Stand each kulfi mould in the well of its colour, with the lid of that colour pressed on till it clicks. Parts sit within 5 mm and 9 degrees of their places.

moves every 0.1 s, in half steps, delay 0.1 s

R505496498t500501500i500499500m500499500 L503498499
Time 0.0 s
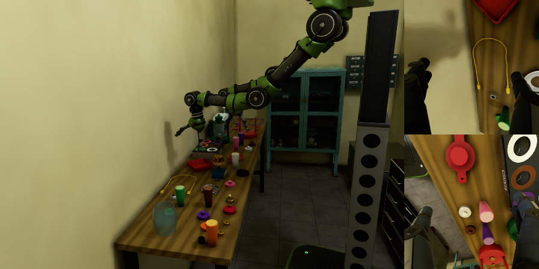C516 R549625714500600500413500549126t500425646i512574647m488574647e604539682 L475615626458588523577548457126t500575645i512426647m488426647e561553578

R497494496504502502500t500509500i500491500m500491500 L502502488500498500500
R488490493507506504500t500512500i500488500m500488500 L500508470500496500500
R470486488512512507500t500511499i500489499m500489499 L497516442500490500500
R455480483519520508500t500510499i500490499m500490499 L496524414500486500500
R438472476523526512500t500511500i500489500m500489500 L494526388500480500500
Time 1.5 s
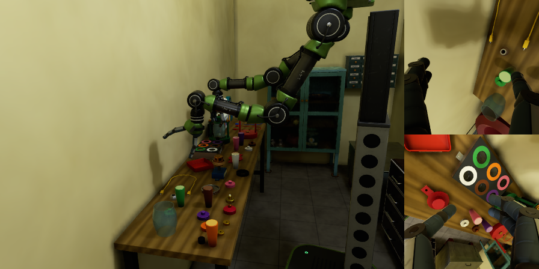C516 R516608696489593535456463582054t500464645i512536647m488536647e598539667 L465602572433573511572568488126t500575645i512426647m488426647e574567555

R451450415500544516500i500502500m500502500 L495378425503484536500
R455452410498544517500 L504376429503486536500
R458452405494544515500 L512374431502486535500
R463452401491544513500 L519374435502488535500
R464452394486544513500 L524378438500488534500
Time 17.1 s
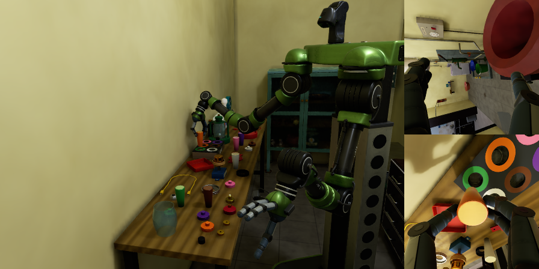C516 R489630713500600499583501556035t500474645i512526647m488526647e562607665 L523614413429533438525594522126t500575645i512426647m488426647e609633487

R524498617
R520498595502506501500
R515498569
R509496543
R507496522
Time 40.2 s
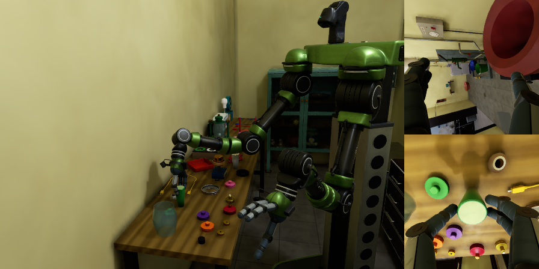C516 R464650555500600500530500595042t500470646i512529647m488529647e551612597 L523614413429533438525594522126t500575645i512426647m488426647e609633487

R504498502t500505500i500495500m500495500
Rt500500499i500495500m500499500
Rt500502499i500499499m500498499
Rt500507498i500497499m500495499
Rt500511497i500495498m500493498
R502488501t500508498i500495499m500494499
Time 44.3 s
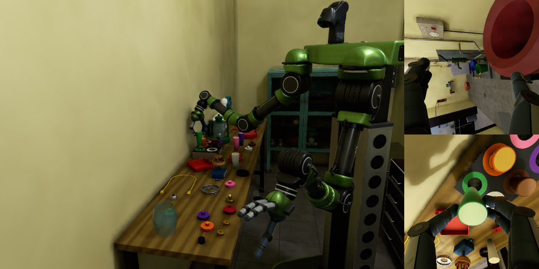C516 R487630714500600500586500552036t500473645i512525646m488527647e561604667 L523614413429533438525594522126t500575645i512426647m488426647e609633487

hold
hold
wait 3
R502496496
R503496495
hold
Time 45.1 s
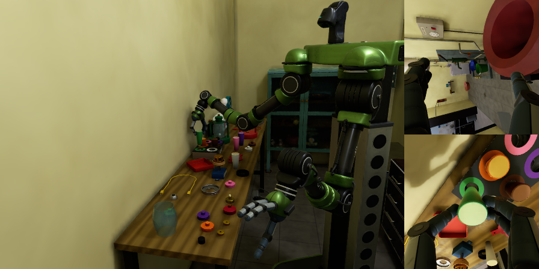C516 R488630717500600500586500552036t500473645i512525646m488527647e561603669 L523614413429533438525594522126t500575645i512426647m488426647e609633487

hold
hold
R502516496
R502536496
R502562496
R504574497
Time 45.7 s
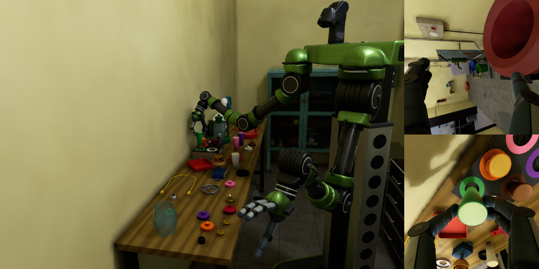C516 R488632716500600500586500552036t500473645i512525646m488527647e561604668 L523614413429533438525594522126t500575645i512426647m488426647e609633487

R504572497
R503564499
R503550499
R503538499t500507499i500495499m500493498
Rt500502500i500498500m500498500
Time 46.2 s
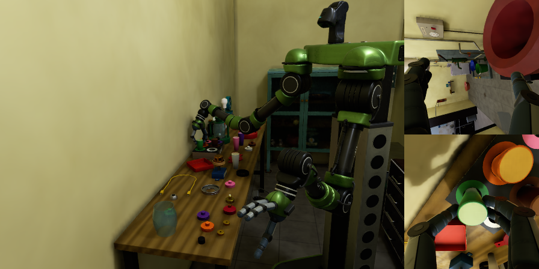C516 R488646716500600500586500552036t500473645i512525646m488527647e563608666 L523614413429533438525594522126t500575645i512426647m488426647e609633487

R503508499t500499500i500501500m500501500
Rt500498500i500502500m500502500
Rt500497500i500503500m500503500
Rt500496500i500504500m500504500
Rt500493500i500508500m500507500
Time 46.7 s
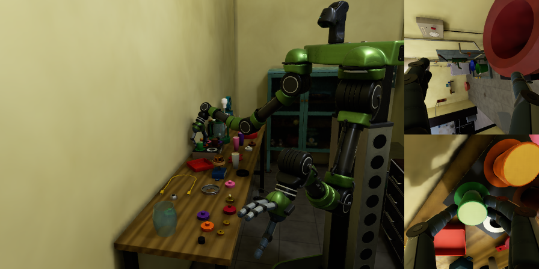C516 R488649716500600500586500552041t500470645i512528647m488530647e564608665 L523614413429533438525594522126t500575645i512426647m488426647e609633487

hold
Ri500505500
Rm500501500
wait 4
R503478499500502500500
R508456502500506500500
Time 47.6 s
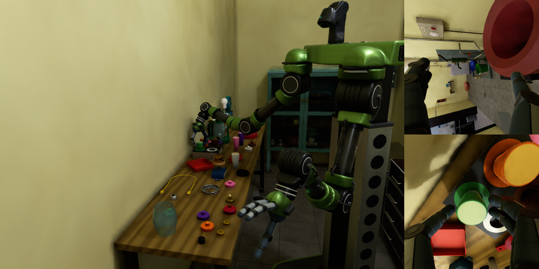C516 R488649716500600500586500552054t500464645i512535647m488535647e564608665 L523614413429533438525594522126t500575645i512426647m488426647e609633487

R527430512500516500500
R551416527500526500500
R580420545500536500500
R602434559498542499500
R619458570498546499500
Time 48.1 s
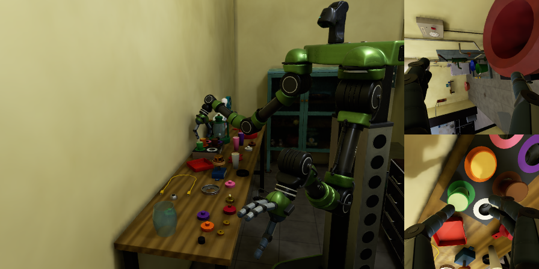C516 R496636721500600501592500538054t500464645i512535647m488535647e566609667 L523614413429533438525594522126t500575645i512426647m488426647e609633487

R625476576498546499500
R628492580500544500500
R628502580500544500500
R628510580500542500500
R628514580501542498500
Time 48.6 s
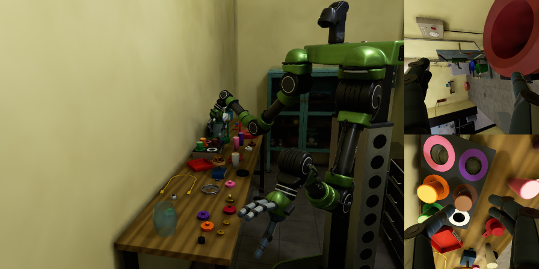C516 R521632737500600500600500507054t500464645i512535647m488535647e578613672 L523614413429533438525594522126t500575645i512426647m488426647e609633487

R628520580501542498500
R626520579501542498500
R624520578500540500500
R621520574500538500500
R611516568502534501500
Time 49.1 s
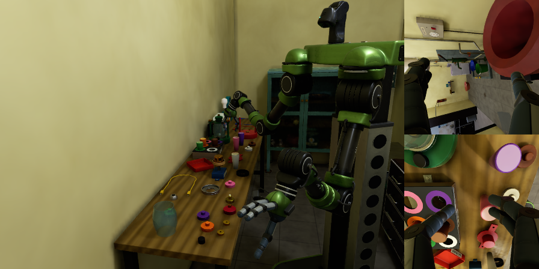C516 R546637754500600499598500478054t500464645i512535647m488535647e590615675 L523614413429533438525594522126t500575645i512426647m488426647e609633487

R594512557503528499500
R572508543503522499500
R552504530501516498500
R532500517
hold
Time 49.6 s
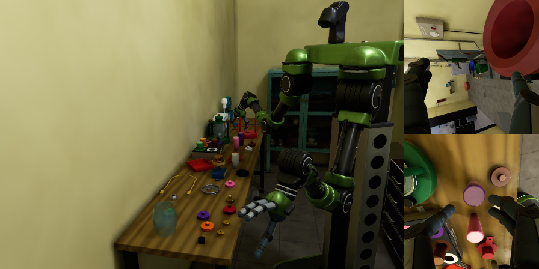C516 R562639764500600500592500461054t500464645i512535647m488535647e598614679 L523614413429533438525594522126t500575645i512426647m488426647e609633487

hold
R503498499
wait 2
R503512499
R503528499
R503546499
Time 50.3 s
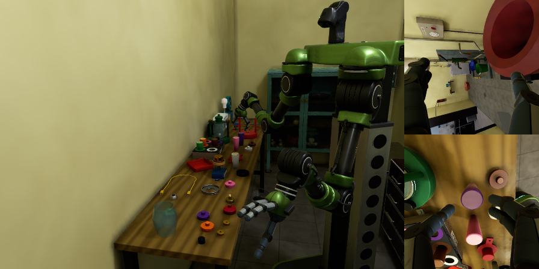C516 R563640765500600500592500461054t500464645i512535647m488535647e598614679 L523614413429533438525594522126t500575645i512426647m488426647e609633487

R503554499t500504500i500496500m500495500
R503550499t500505500i500495500
R501538498t500505500i500495500m500495500
R501522498t500505500i500495500m500494500
Rt500505500i500495500m500494500
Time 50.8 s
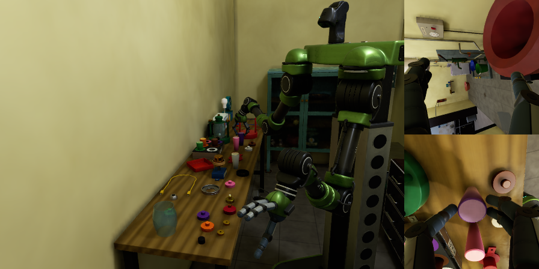C516 R563650765500600500592499460045t500468645i512530647m488531647e599616677 L523614413429533438525594522126t500575645i512426647m488426647e609633487

Rt500505500i500495500m500494500
Rt500505500i500495500m500494500
R503498499t500501500i500499500m500498500
Rt500505499i500497499m500496499
Rt500509497i500494498m500494497
Rt500511497i500493498m500492497
R501488498
R501468498i500492498m500491498
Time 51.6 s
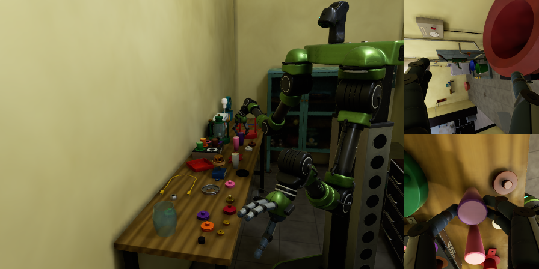C516 R563651765500600500592499461035t500473645i512526646m488526646e599616677 L523614413429533438525594522126t500575645i512426647m488426647e609633487

R495438497502496501500
R485408494502490501500
R465394486500480500500
R440394477500470500500
R417412469500460500500
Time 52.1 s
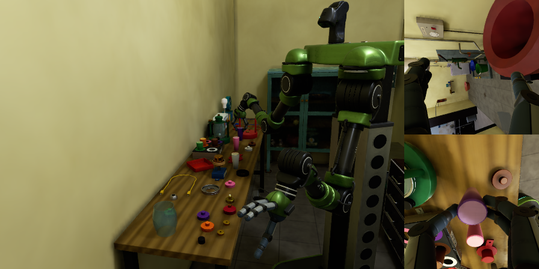C516 R562641765500600501593500463035t500473645i512526646m488525646e597613679 L523614413429533438525594522126t500575645i512426647m488426647e609633487

R403438466499454502500
R397464463497450501500
R395482464497450501500
R397496463500450500500
R399504464500450500500
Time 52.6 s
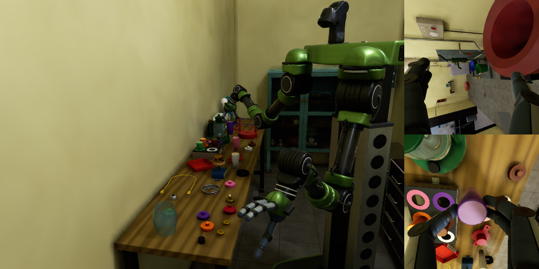C516 R542627758500600500600500495035t500473645i512526646m488525646e588606683 L523614413429533438525594522126t500575645i512426647m488426647e609633487

R409508467500454500500
R420510471499458502500
R437508478499468502500
R451508481501478503500
R466504487501486503500
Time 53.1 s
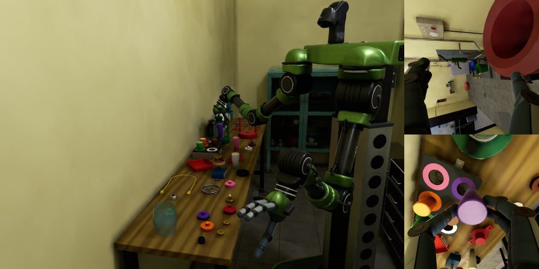C516 R523629752501600500597500526035t500473645i512526646m488525646e578600684 L523614413429533438525594522126t500575645i512426647m488426647e609633487

hold
hold
hold
hold
R503516499
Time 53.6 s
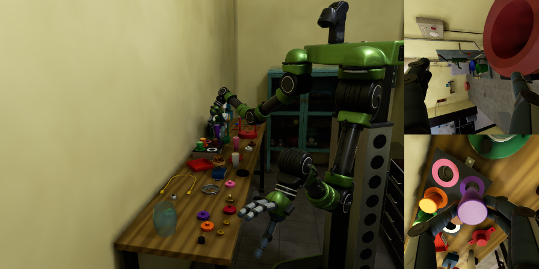C516 R519630750499600500595501532035t500473645i512526646m488525646e576599684 L523614413429533438525594522126t500575645i512426647m488426647e609633487

R503536499
R503562499
R503574499
R504572497
R504564497
